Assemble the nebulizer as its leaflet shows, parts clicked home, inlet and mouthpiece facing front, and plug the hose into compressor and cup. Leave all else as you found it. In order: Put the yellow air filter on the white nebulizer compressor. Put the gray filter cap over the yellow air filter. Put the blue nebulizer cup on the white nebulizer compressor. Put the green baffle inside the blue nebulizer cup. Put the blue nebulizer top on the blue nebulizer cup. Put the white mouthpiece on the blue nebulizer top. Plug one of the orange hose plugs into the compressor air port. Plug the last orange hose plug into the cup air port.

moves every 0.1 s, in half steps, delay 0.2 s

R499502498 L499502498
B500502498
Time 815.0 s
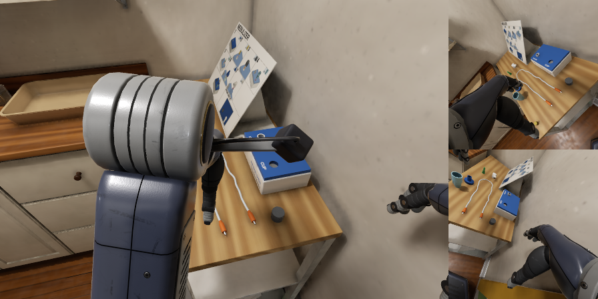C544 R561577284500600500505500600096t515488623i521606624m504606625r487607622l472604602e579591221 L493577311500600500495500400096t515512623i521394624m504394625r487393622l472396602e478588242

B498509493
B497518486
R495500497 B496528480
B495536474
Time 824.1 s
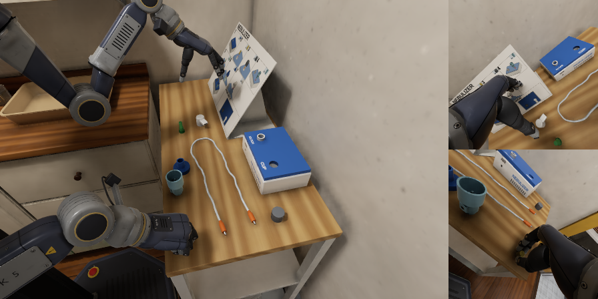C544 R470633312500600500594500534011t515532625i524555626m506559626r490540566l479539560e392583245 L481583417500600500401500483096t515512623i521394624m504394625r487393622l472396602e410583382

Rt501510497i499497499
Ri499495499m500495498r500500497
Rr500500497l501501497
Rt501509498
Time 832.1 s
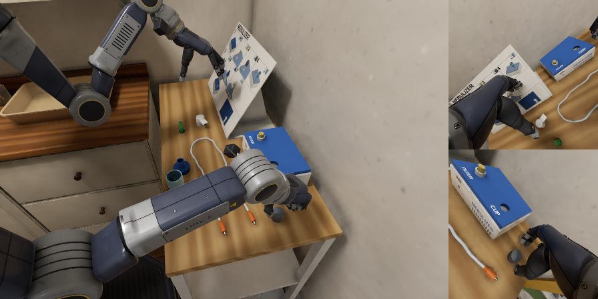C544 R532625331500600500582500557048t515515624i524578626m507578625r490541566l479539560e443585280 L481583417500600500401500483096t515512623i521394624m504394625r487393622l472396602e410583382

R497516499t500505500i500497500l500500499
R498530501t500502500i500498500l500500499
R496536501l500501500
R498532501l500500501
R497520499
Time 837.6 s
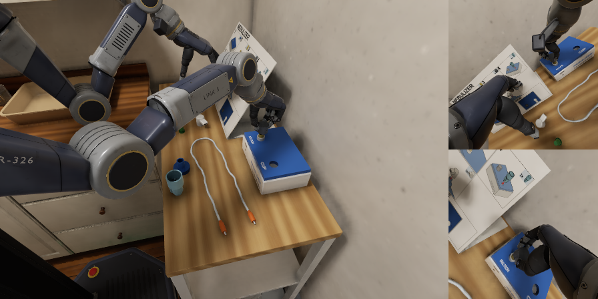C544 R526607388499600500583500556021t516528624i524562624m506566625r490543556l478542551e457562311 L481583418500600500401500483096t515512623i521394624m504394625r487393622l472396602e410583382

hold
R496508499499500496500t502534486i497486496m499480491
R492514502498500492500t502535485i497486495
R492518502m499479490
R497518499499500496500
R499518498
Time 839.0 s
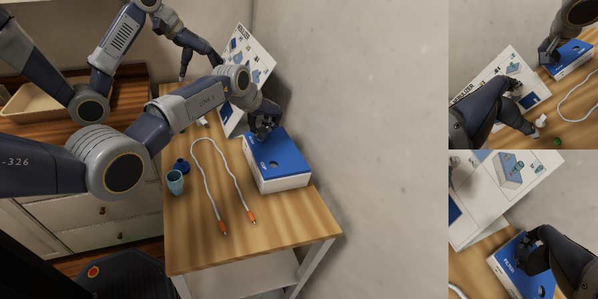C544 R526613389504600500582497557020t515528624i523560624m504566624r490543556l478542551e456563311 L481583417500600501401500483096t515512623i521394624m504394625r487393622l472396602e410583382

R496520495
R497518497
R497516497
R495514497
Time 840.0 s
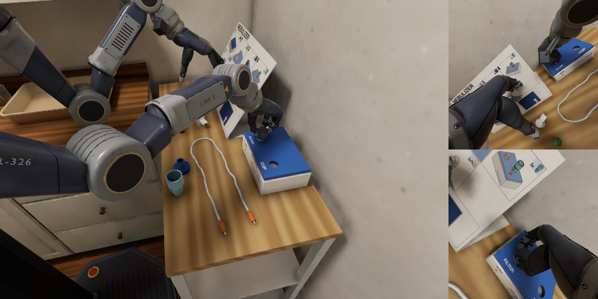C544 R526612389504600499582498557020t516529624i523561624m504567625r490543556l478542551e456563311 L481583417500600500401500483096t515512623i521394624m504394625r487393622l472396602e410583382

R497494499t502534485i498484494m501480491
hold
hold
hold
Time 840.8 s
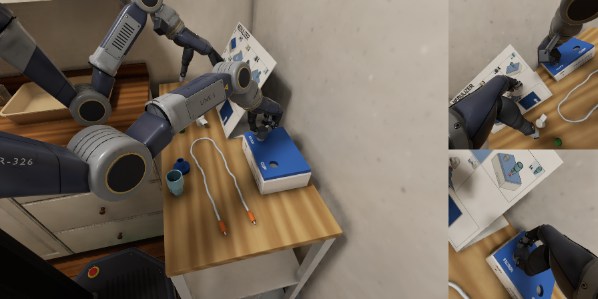C544 R526612389505600498582497557020t517529624i525561624m504567625r490543556l478542551e456564310 L481583418500600500401500483096t515512623i521394624m504394625r487393622l472396602e410583382

R496502499500500494500
R497502499
hold
hold
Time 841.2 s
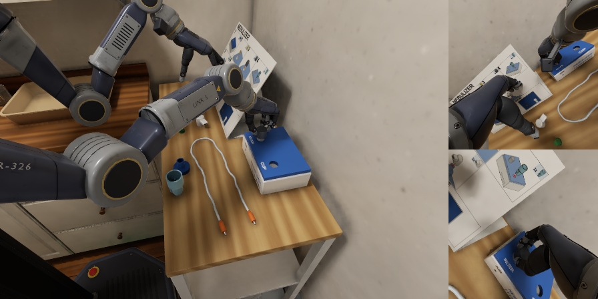C544 R525612389511599498582492557020t517529624i525561624m504567625r490543556l478542551e454566309 L481583418500600500401500483096t515512623i521394624m504394625r487393622l472396602e410583382

R497504499
R499506498
R499508498
R499510498
R497514499
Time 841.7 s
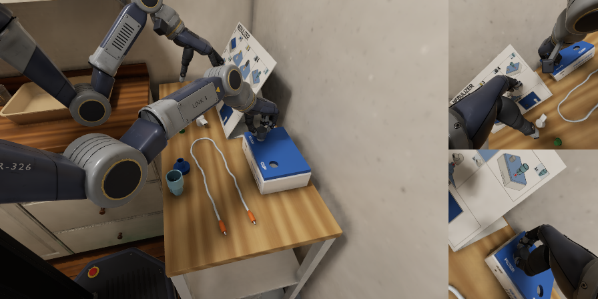C544 R525613389511599497582492557020t517529624i525561624m504567625r490543556l478542551e454566310 L481583418500600500401500483096t515512623i521394624m504394625r487393622l472396602e410583382

R497516499
R497516499
R497516499
hold
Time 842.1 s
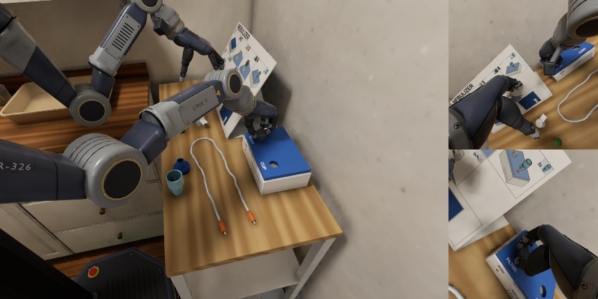C544 R525615389512599498582492557020t516529624i525560624m504567625r490543556l478542551e454566310 L481583418500600500401500483096t515512623i521394624m504394625r487393622l472396602e410583382

R499514496
R499512496
R499508496
R499504496
R499502496501500502500
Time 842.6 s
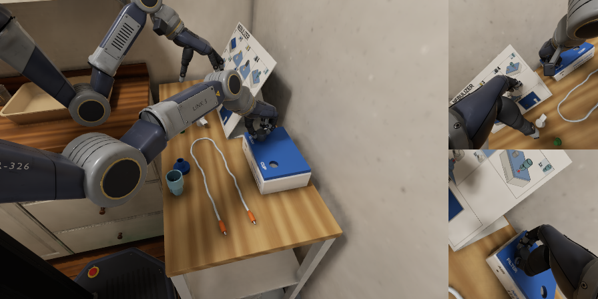C544 R525615389512599498582491557020t516529624i525560624m504566625r490543556l478542551e454565310 L481583417500600500401500483096t515512623i521394624m504394625r487393622l472396602e410583382

hold
hold
R497508499
R497514499
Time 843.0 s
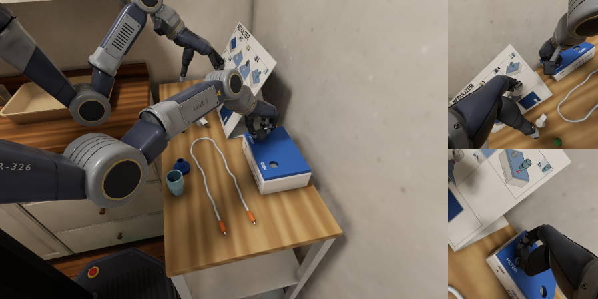C544 R525615389511599498582492557020t516529624i525560624m504566625r490543556l478542551e454566310 L481583418500600500401500483096t515512623i521394624m504394625r487393622l472396602e410583382

R497516497
R499520496
R499522496
R499524496
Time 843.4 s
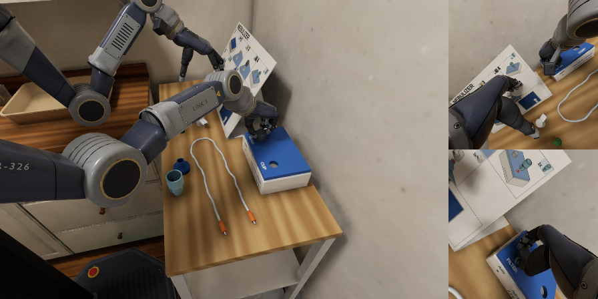C544 R525615389511599499582491557020t516529624i525560624m504566625r490543556l478542551e454565310 L481583417500600501401500483096t515512623i521394624m504394625r487393622l472396602e410583382

hold
Rt503536484i497487494m501482492
R499518496
R499512496
R497506497
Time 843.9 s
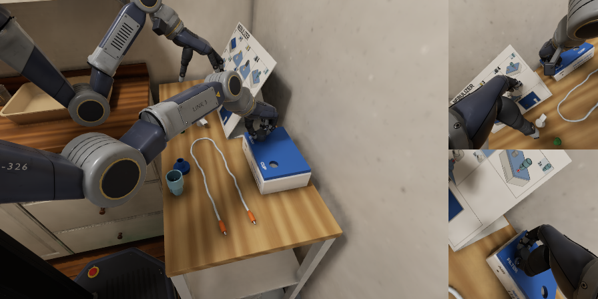C544 R525615389512599499582491556020t516528624i524560624m505566625r490543556l478542551e454565310 L481583417500600501401500483096t515512623i521394624m504394625r487393622l472396602e410583382

R497500497
R497500499
hold
hold
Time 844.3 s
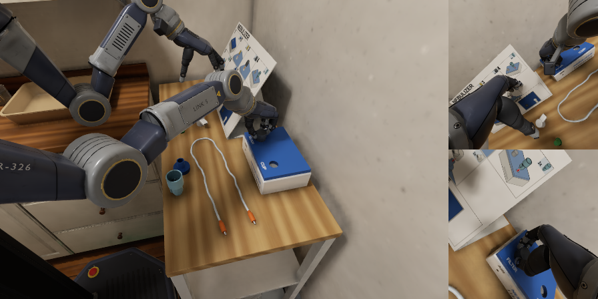C544 R525615389511599498582492556020t516529624i524560624m506567625r490543556l478542551e454566310 L481583418500600500401500483096t515512623i521394624m504394625r487393622l472396602e410583382

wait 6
Rt501519494i498493497m500490496
Rt500499500i500499500m500499500
Rt500498500i500501500m500501500
Rt500497500i500502500m500502500
Rt500497500i500504500m500503500
R497500499t500492500i500509500m500508500r500499502l500499501
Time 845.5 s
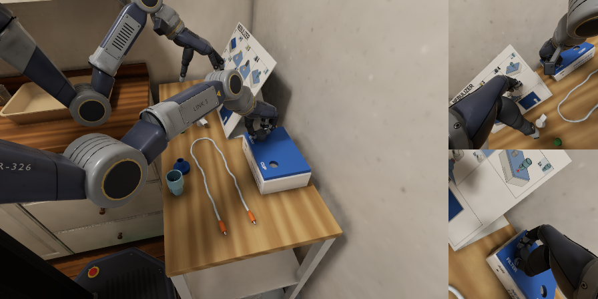C544 R525615389511599498582492556024t516526624i525562624m505569625r490543556l478542551e454566310 L481583418500600500401500483096t515512623i521394624m504394625r487393622l472396602e410583382

Rt499492500i500511501m501509500r500498504l500498504
Ri499509501m501505500r500499503l500499503
Ri499505501m501500500r500499506l501499505
Rl501499504
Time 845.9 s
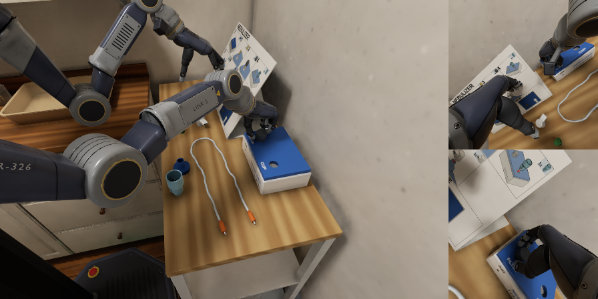C544 R525615389511599498582492557040t516519624i525572625m506577625r490541559l478540554e454566310 L481583418500600500401500483096t515512623i521394624m504394625r487393622l472396602e410583382

R496488495t500492501i500509500m500507500r500499505l501499504
R491468492i500509500
R472458478i500508500r500500502l500500502
R442460456501500502500t500497500m500503500r500500501
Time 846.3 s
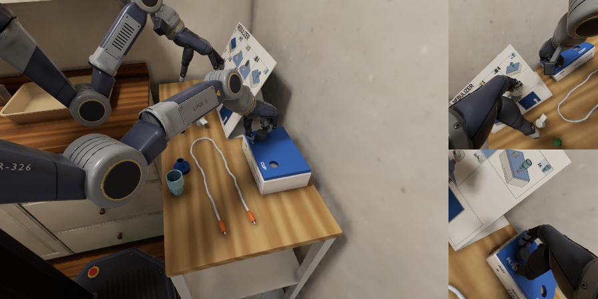C544 R525613389511599498582492557050t515514624i524579625m506579625r490540564l479539558e454567309 L481583418500600500401500483096t515512623i521394624m504394625r487393622l472396602e410583382

R417472436499500504500
R400486431500500506500
R393498434501500508500
R391506434501500508500
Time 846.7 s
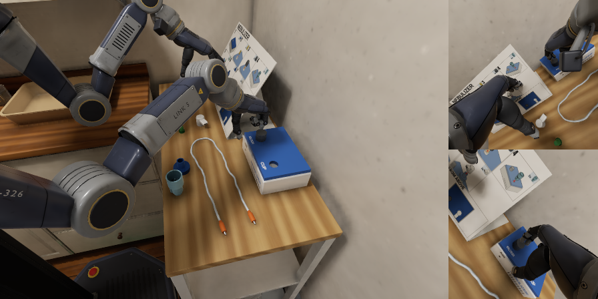C544 R511605379509600499582493556059t515510625i524584625m506584625r490540566l478539560e444579298 L481583418500600500401500483096t515512623i521394624m504394625r487393622l472396602e410583382

R391512434498498507500
R389520437498498507500
R391526442501500508500
R399530446
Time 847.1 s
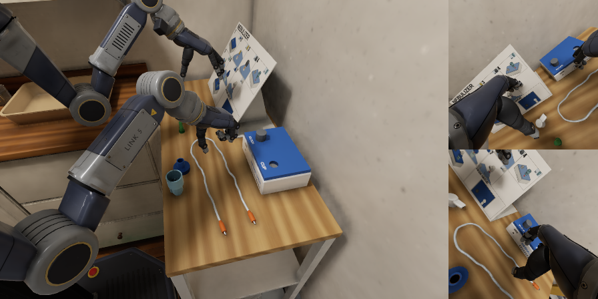C544 R488606365505600500582496557060t515510625i524584625m506584625r490540566l478539560e430588283 L481583418500600500401500483096t515512623i521394624m504394625r487393622l472396602e410583382

R412528455499500504500
R434522464
R459516477499500503500
R482508491
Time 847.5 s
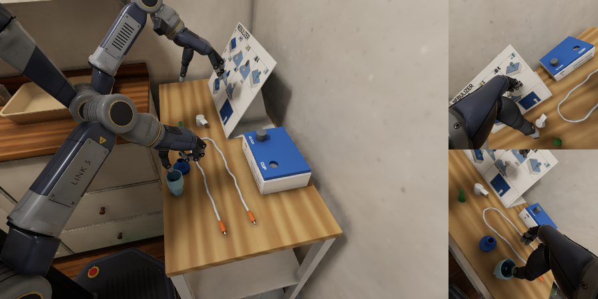C544 R468611354501600501582499557060t515510625i524584625m506584625r490540566l478539560e419591269 L481583417500600500401500483096t515512623i521394624m504394625r487393622l472396602e410583382

hold
R498502501
R497502499
R497506499t500503500i500499500m500499500
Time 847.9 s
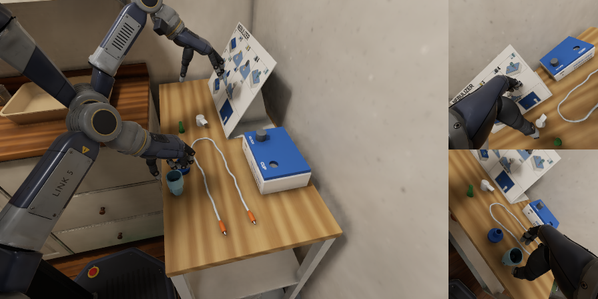C544 R464613352500600500582500557060t515510625i524584625m506584625r490540566l478539560e418591268 L481583418500600500401500483096t515512623i521394624m504394625r487393622l472396602e410583382

R497518499500498500500t500509500i500496500m500496500r500500499l501500499
R498530501t500503500i500499500m500499500r500500501l501500500
R498534501t500499500i500499500m500499500
R499532498r500500501
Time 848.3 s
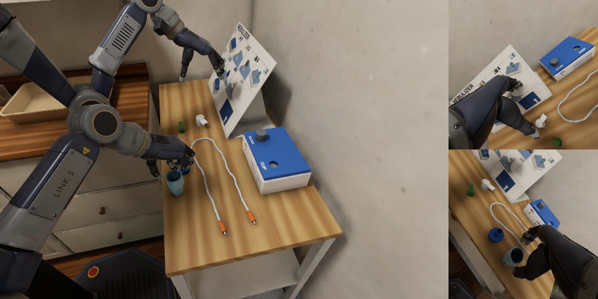C544 R464615352500600500582500557053t515514625i524582625m506582625r490540565l479539560e418591267 L481583418500600500401500483096t515512623i521394624m504394625r487393622l472396602e410583382

R499528498
R499520498
R497510499
hold
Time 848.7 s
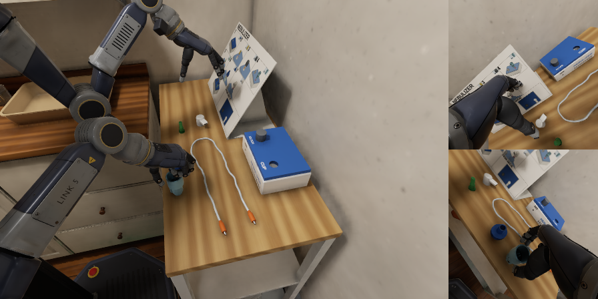C544 R464621352500600500582500557056t515512625i524582625m506582625r490540566l479539560e417591265 L481583417500600500401500483096t515512623i521394624m504394625r487393622l472396602e410583382

R497502499
Rt500505500i500495500m500495500
hold
Rt500505500i500495500m500495500
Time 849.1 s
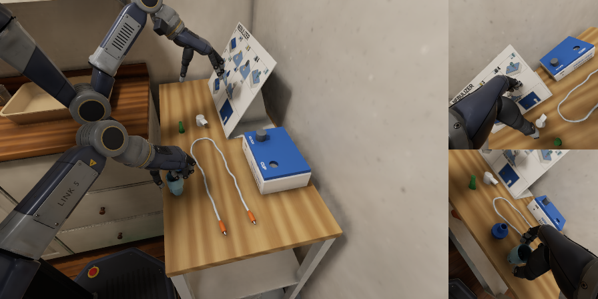C544 R464622352500600500582500557055t515512625i524581625m506582625r490540566l479539560e416591265 L481583418500600500401500483096t515512623i521394624m504394625r487393622l472396602e410583382

Rt500504500i500495500m500495500
Rt500504500i500495500m500495500
Rt500504500i500495500m500495500
Rt500504500i500495500m500495500
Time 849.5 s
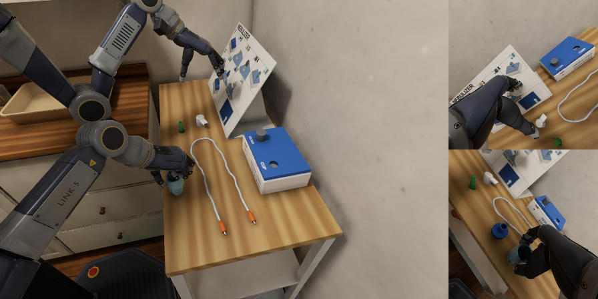C544 R464622352500600500582500557042t515518625i524574625m506575625r490540566l479539560e416591265 L481583418500600500401500483096t515512623i521394624m504394625r487393622l472396602e410583382

Rt500500499i500495500m500500499
Rt501512498i499495499m500495498r500500499l500500499
Rt502526493i499490497m500489496r500500497l500500497
Rt503533491i498487496m499486496
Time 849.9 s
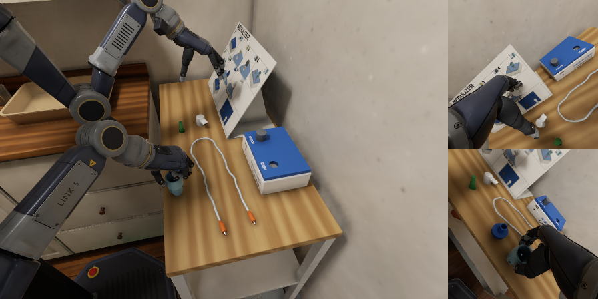C544 R464622352500600500582500557039t515518624i524571626m506573625r490540566l479539560e416591265 L481583418500600500401500483096t515512623i521394624m504394625r487393622l472396602e410583382

Rt502525494i499489497m500488497r500500497l501500497
Ri498488497m500487496r500500497l501501497
hold
Rr500500497l500500498
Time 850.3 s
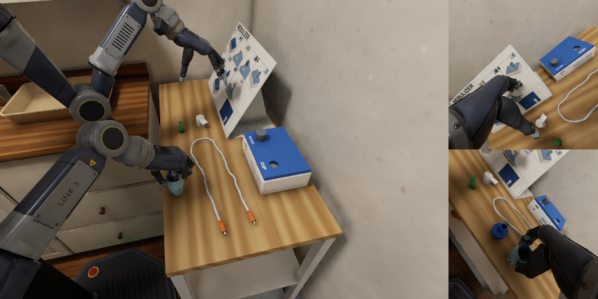C544 R464622352500600500582500557036t516521624i524571625m506573625r490540563l479539556e416591265 L481583418500600500401500483096t515512623i521394624m504394625r487393622l472396602e410583382

Rr500500497l500500498
hold
R500492500t502528492i498486497m499486495r500501497l500501498
R504472501l500501498
R520454502m499485495
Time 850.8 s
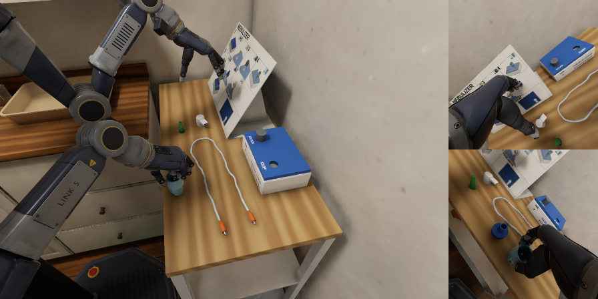C544 R464622352500600500582500557036t516521624i524571625m506572625r490540559l479540553e417591265 L481583418500600500401500483096t515512623i521394624m504394625r487393622l472396602e410583382

R547444508r500501499l500501499
R569438513
R583432517
R594432518t501529491r499501499
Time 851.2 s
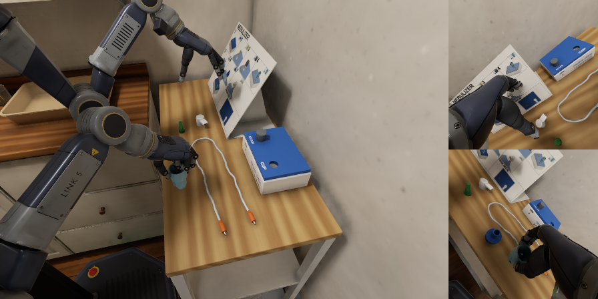C544 R471611354500600500582500557036t516521624i523571625m505572625r490541557l478541551e422590273 L481583417500600500401500483096t515512623i521394624m504394625r487393622l472396602e410583382

R600438516501498502500
R604452517
R610470517t502530491i499485496m500485495r500501499
R614486514t503534489i498483495m500483494
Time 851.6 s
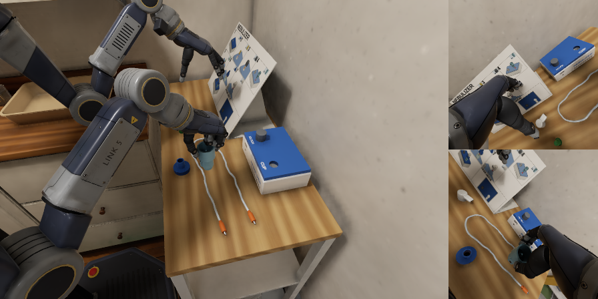C544 R492597358499600500581501558036t515521624i523571625m505572625r490542556l478541551e437585288 L481583418500600500401500483096t515512623i521394624m504394625r487393622l472396602e410583382

R616498513t503538486i498481494m500481493
R610510509t503539485m500480492
R598522504i498481494
R575530499t504539485
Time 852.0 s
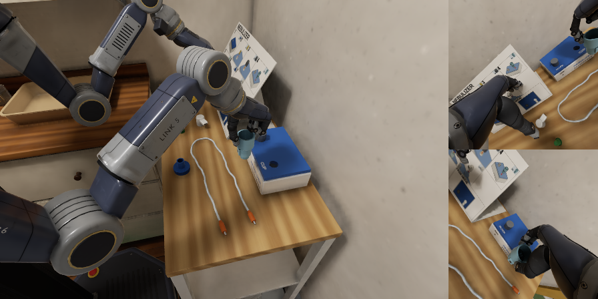C544 R517595361498600500581501558035t515521624i524570625m505572625r490543556l478541551e451577296 L481583418500600500401500483096t515512623i521394624m504394625r487393622l472396602e410583382

R546530498
R521526500
R506514500
hold
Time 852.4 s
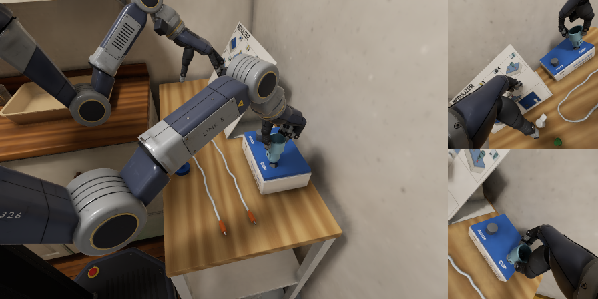C544 R532600362499600500581501558035t515521624i524570625m506572625r490543556l478541551e456573297 L481583418500600500401500483096t515512623i521394624m504394625r487393622l472396602e410583382

hold
R495508497500502500500
R492516496500504500500
R493518498500504500500
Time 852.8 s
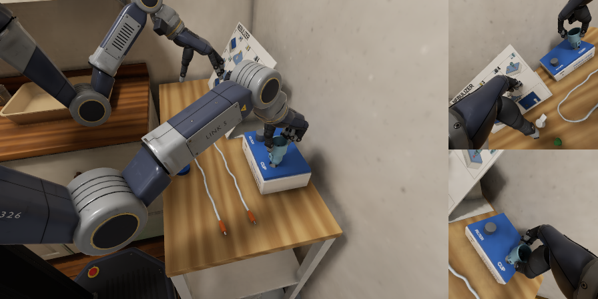C544 R532601362499600500582501558035t515521624i524570625m506572625r490543556l478541551e456573297 L481583418500600500401500483096t515512623i521394624m504394625r487393622l472396602e410583382

R496518499
R497520499
R497520499
R497520499
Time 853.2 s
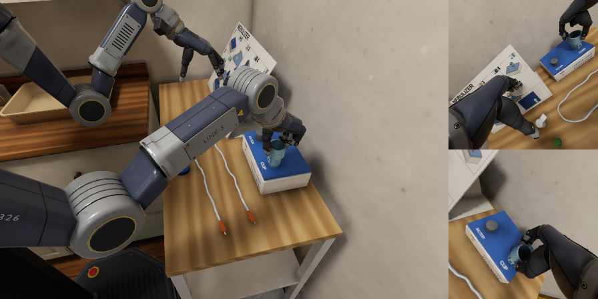C544 R532605361499600500583501556035t515521624i524570625m506572625r490543556l478541551e454574296 L481583418500600500401500483096t515512623i521394624m504394625r487393622l472396602e410583382

R497522499
R497528497
R497534497
R499534496
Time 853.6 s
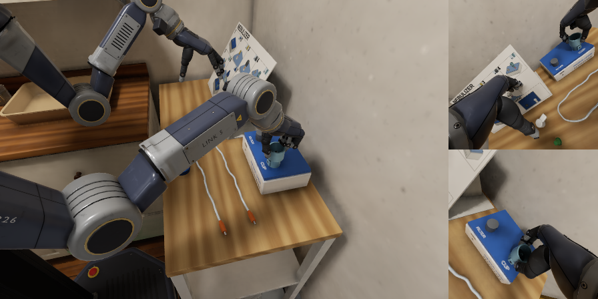C544 R532607362500600501583500556035t515521624i524570625m506572625r490543556l478541551e454574296 L481583417500600501401500483096t515512623i521394624m504394625r487393622l472396602e410583382

hold
R496522495
R496514495
R497506497499500503500
